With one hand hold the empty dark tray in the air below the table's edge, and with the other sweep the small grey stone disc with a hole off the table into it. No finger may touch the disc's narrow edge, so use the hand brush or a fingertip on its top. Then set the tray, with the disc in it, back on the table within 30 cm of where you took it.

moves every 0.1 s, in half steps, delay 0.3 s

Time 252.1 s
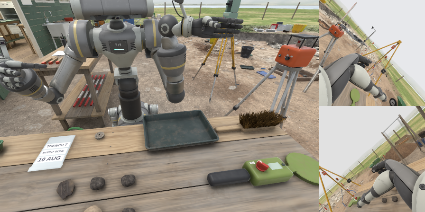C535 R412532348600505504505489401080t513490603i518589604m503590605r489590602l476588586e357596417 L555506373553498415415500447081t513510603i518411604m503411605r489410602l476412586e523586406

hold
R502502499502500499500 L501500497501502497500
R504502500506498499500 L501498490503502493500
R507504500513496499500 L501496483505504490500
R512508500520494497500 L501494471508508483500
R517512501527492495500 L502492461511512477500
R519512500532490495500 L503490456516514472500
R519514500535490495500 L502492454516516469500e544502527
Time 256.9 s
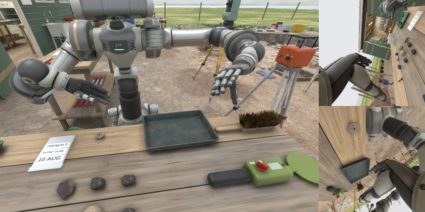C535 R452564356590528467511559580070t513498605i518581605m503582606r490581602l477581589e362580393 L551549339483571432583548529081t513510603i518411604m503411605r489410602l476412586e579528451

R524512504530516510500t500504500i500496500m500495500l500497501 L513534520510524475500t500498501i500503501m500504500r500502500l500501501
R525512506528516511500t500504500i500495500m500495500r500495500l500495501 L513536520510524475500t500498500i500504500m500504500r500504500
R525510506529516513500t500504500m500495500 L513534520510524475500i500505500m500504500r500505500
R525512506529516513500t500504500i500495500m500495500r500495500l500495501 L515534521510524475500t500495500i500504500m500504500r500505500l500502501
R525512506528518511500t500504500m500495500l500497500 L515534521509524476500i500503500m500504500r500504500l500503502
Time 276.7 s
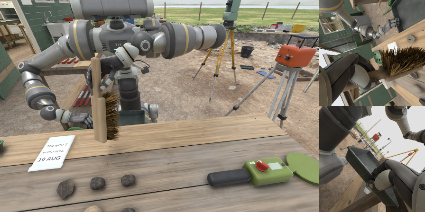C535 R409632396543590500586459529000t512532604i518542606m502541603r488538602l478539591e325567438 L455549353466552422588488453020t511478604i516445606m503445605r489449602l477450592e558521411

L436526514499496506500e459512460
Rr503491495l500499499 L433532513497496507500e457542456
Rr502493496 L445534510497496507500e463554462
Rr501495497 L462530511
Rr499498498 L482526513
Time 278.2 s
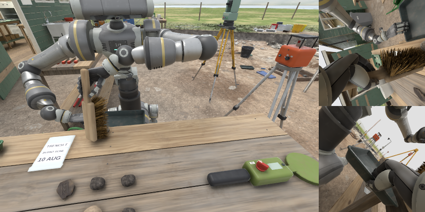C535 R409632396543590500586459529000t513532604i518542606m504541603r490539602l478539591e325567438 L438562366468556424590493457020t511478604i516445605m503445605r489449602l477451592e548528400

L506502513
L503500505
L501500502502500499500t503472489l500499500
Rl501497499
hold
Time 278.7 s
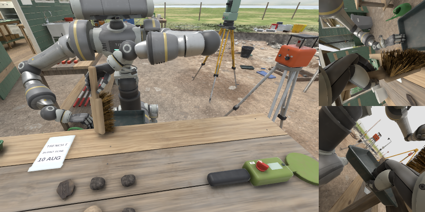C535 R409632396543590500586459529000t513532604i518542606m504541603r490539602l478540592e325567438 L441562373471564429590493456020t511478604i516445605m503445605r489449602l477451592e551525403

hold
L502492499
L504482495501500497500
L513470490498500492500e504460510
L525464487494502487500e508450516
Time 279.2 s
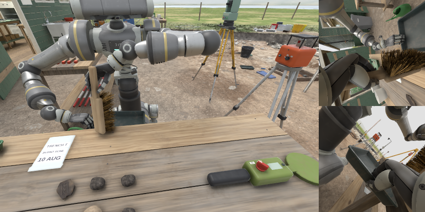C535 R409632396543590500586459529000t513532604i518542606m504541603r490539602l477539591e325567438 L441562373471565429590493456020t511478604i516445605m503445605r489449602l477450592e551525403

L539464483490502480500e512452523
L550470481487500475500e514456527
L555478483487500471500
L557486486487500468500
R499500503 L560494487489498467500
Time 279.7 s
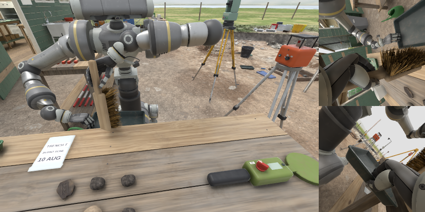C535 R409632396543590500586459529000t513532604i518542606m504541603r490539602l477539592e325567438 L447555370477564427588482456020t512478604i516445606m503445605r489449602l477450592e553516406

R499500510 L561500488489498467500
R498498520t502537478l502497498 L561508493489498467500e511482522
R498498527 L564516494491498466500e511482522
R499492533 L571522497492500465500e514492522
R504482533 L576528498494502466500e520504525
